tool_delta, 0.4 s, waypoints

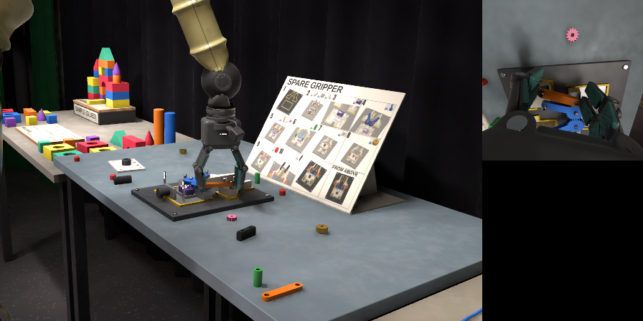R -40 350 1163, 0 100 0, -97 0 -24, 76. Base. Camera 408, 1 25 97, 100 -2 0

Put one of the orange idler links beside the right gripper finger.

R500500509500500500490 B500500500
